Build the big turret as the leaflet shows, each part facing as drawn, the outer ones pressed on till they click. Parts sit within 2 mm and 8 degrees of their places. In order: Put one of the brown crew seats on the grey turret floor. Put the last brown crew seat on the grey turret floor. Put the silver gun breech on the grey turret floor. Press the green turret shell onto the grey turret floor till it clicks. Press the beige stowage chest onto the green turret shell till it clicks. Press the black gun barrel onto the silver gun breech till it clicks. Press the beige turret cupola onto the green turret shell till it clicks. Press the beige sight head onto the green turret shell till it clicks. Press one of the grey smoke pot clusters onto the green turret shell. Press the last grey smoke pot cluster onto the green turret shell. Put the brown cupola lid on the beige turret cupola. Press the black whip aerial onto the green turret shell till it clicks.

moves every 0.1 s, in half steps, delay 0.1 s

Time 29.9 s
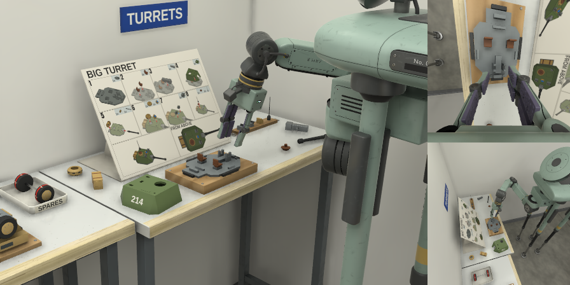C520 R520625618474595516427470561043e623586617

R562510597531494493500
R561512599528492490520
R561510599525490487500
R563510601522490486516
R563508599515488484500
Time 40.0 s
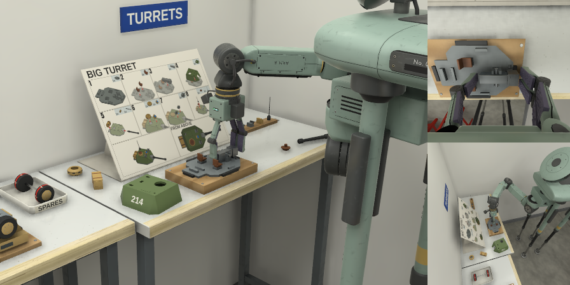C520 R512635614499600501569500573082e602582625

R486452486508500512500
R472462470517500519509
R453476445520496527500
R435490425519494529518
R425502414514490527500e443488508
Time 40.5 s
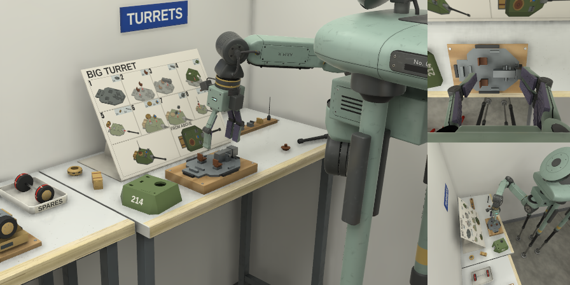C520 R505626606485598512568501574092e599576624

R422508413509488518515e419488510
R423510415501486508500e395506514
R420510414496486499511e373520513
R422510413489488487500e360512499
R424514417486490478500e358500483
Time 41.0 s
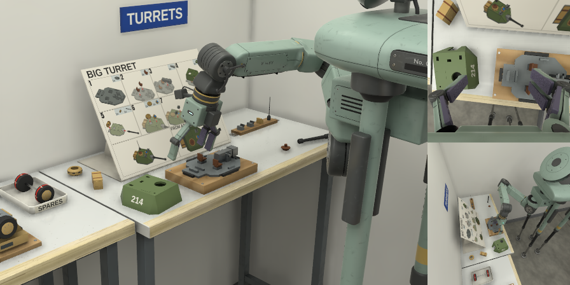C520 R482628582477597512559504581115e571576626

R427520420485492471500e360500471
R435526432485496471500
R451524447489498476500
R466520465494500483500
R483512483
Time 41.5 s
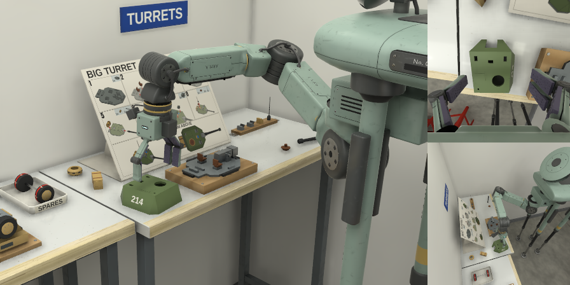C520 R468633567498600501556500583115e541578618

hold
hold
hold
R501514502
R503528501
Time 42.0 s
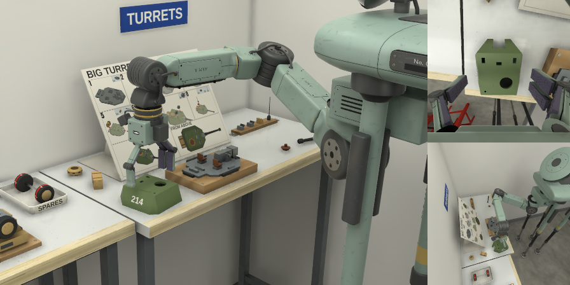C520 R467634565500600500556500583115e540578618

R502532499
R500526500
R500516500
hold
hold
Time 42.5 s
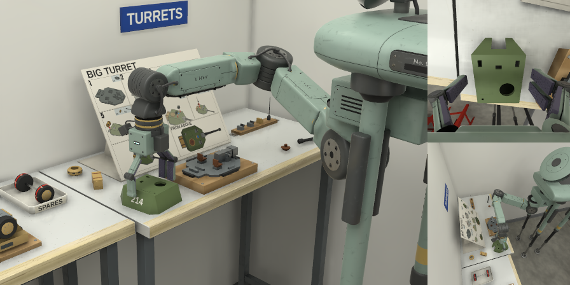C520 R467640566500600500556500583115e540581619

R500500500498500501460
R500500500498500501460
R500500500500500500460
R500498500500500500460
R500500500500500500460
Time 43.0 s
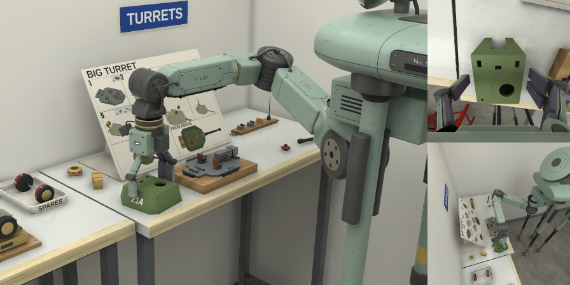C520 R467640566500600500556500583100e540581619

R500500500500500500460
R500500500500500500490
R500500500500500500490
R500500500500500500490
hold
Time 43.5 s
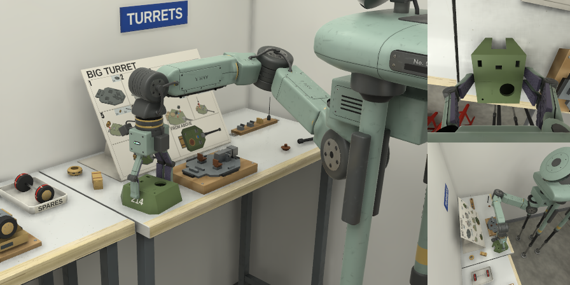C520 R467640566500600500556500583094e540581619

hold
hold
R500484500500506500500
R501468502500514500500
R506462506500524500500
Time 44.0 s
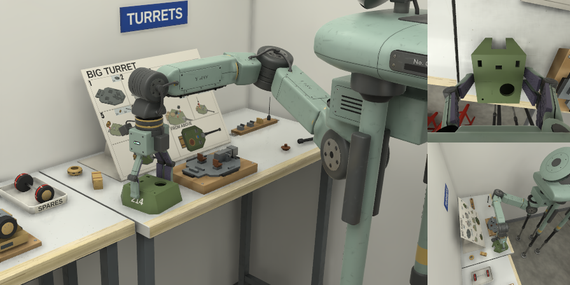C520 R467638566500600500559500581093e541579619

R511466513500530500500
R517472517500534500500
R521472522500538500500e527484505
R524474525499538498500e528502513
R527476529499538498500e529512517
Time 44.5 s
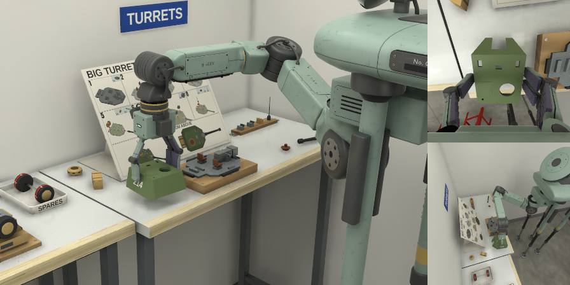C520 R471629570499600500582501558093e547575620

R529480534500538500500e535504515
R532480535502538499500e542490511
R532480535502536499500e545484507
R531482534500536500500
R534484535499538498500
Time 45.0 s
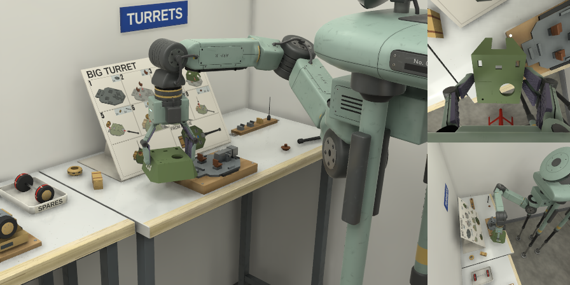C520 R479625578499600501595500530093e558573623

R534484537499538498500
R534484537500538500500
R532486537500536500500
R533488539500538500500e543506508
R535490538500538500500e537524514
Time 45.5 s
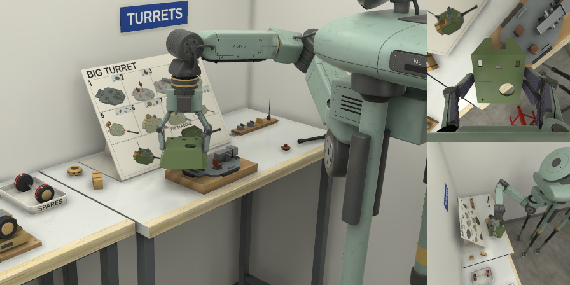C520 R488621588500600500600500497093e571571624

R534494537500536500500e540518511
R534494537501536497500e543500502
R532496537501538497500
R533498539500538500500
R532502537500538500500
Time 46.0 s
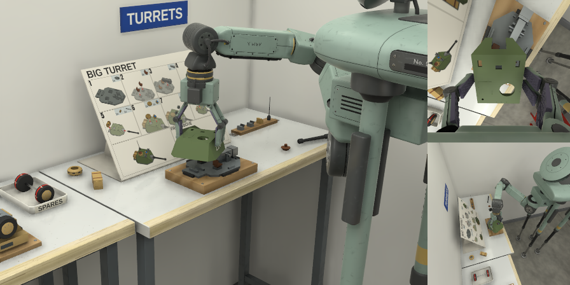C520 R496620597500600500593500463093e583572625

R532506535500538500500
R528512530500534500500
R525516527500532500500
R518516521500526500500
R511514513500518500500
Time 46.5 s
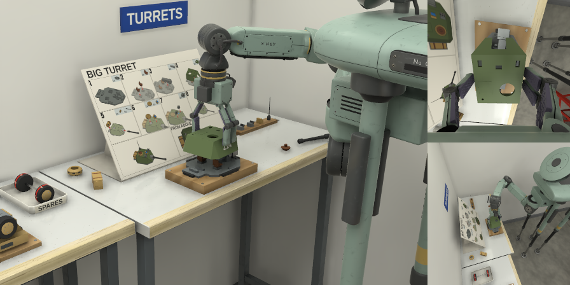C520 R504622606500600500577500436093e593571623

R506508506500510500500
hold
R500498500
hold
hold
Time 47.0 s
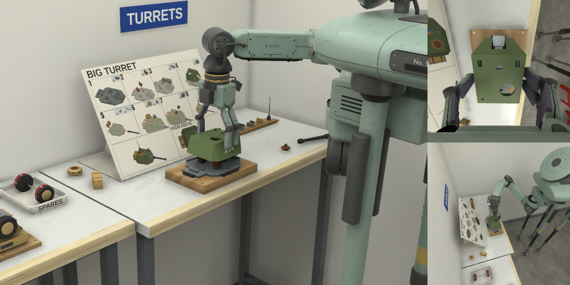C520 R505624607500600500573500431093e594571623

hold
R500516500
R498532501
R498536501e497520510
R499528498
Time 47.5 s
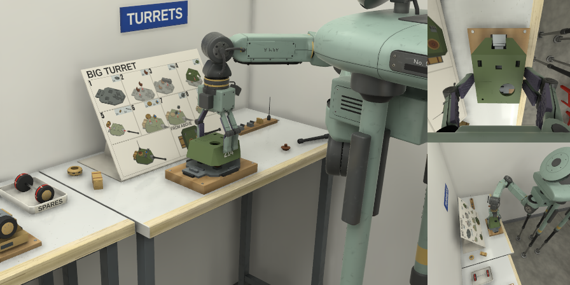C520 R505629607500600500573500431093e593574624

R501518497
R500512500
R501506502
R501502502
hold
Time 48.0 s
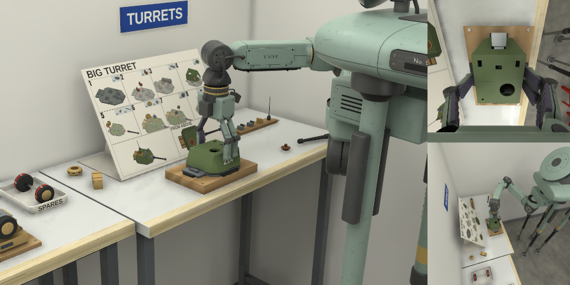C520 R505632607500600500573500431093e594575625

R498500501
R497500499
R499502496
hold
R502502499
hold
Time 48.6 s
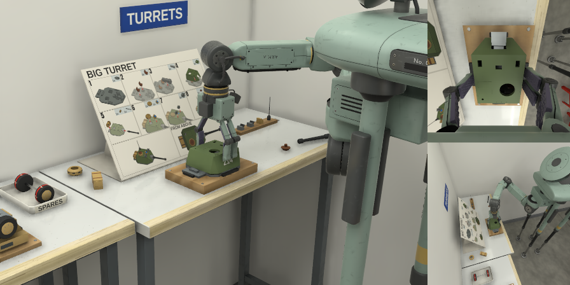C520 R505632606500600500573500431093e593575625

hold
R500502500
hold
R500502500
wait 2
R500512500
R500522500
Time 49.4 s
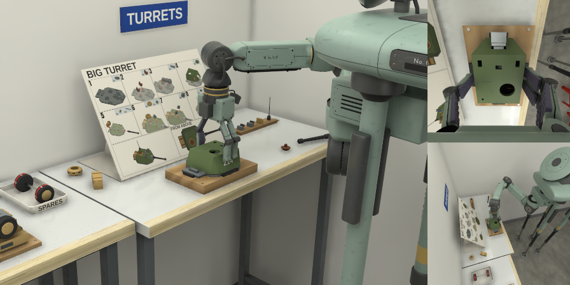C520 R505633607500600500573501431093e593575625

R500534500
R500544500
R500544500
R500540500
R501522502
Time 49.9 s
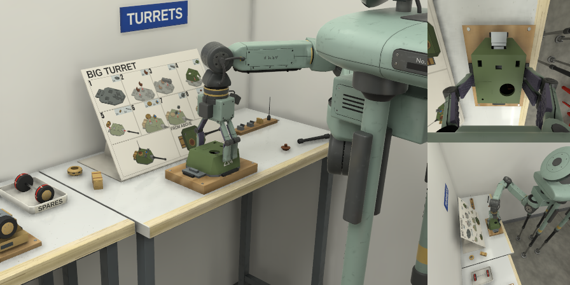C520 R505633607500600500573501431093e593576625

R500504500
R500500500
hold
hold
R500500500500500500510
hold
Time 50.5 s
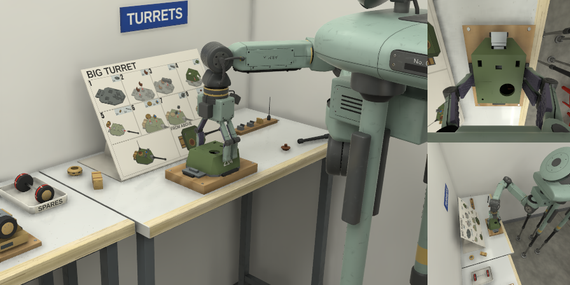C520 R505633607500600500573500431094e593575625

hold
hold
hold
hold
R500482500501498502500
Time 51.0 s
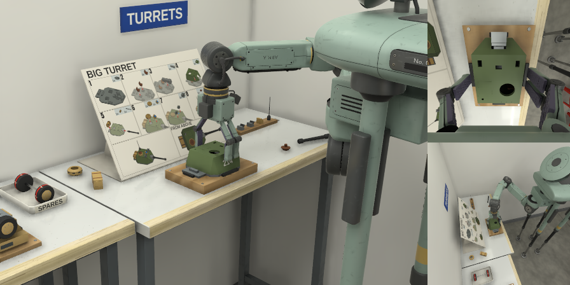C520 R505633607500600500573500432104e593575625

R501464497504494505500
R501458496510486511500
R499468492514480516500e523500494
R495474491517474517500
R492476488517472519500
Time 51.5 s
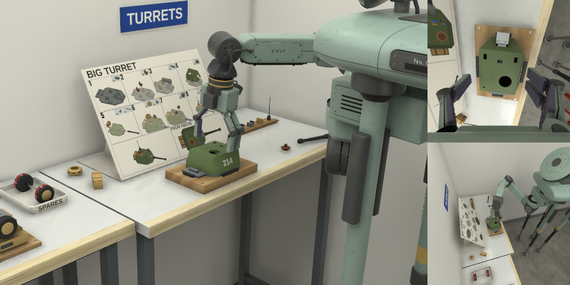C520 R504624605489599509581514443104e598574623

R488478485519470517500
R486482484518468515500
R481486483517466511500
R477488483516466509497
R472488480517466507500
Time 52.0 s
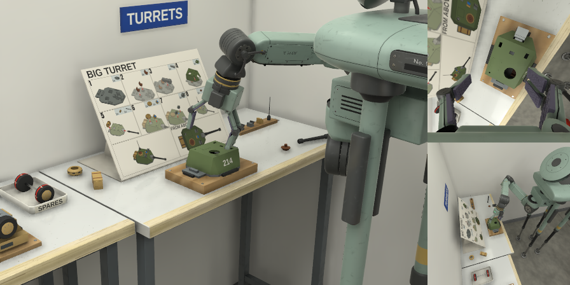C520 R500620601473594519591532472104e600574623

R471492478517466507495
R469494477517464505500
R467496478514464504500
R463498479515464501500
R460500478515464499495
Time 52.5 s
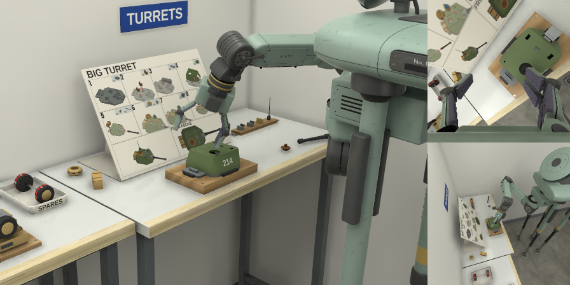C520 R492618596463590522593536507099e593574624

R458500479515464499500
R458502479515464499496
R458502477514464497500e453506506
R453502476514462497497
R451504477514464497500
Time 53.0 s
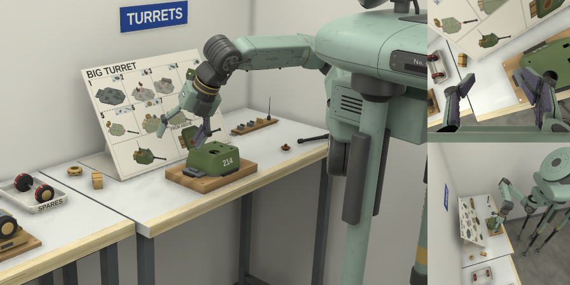C520 R480618590458589521586531542089e581574626

R452504479516464497496
R452504479516464497500
R450506480515464495497
R450506480513464495500
R450506478515464495497
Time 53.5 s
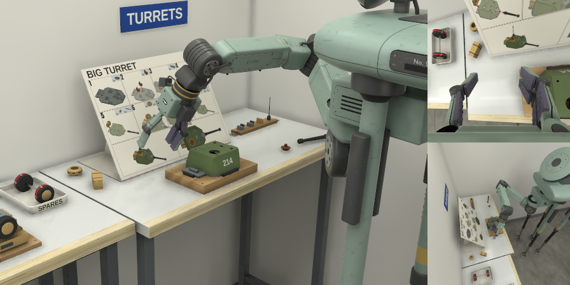C520 R467620585456588518568520570082e568574625

R450506480515464495500
R451506481514464493500
R452508485514466493500e442530497
R453508487516464490496e437538497
R455510488516464490500e446524492
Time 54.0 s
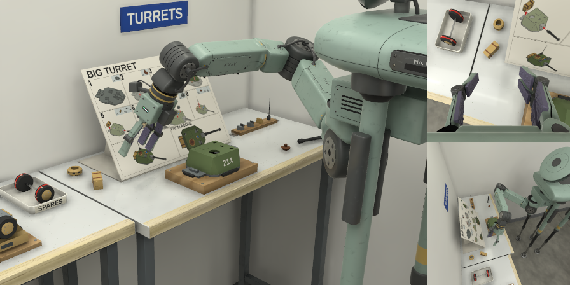C520 R454622580457589516543505590076e553578623

R459508491513466489500e455506486
R461508493513466489500
R464510494512466487500
R466512495512464487500
R467512497510464486500
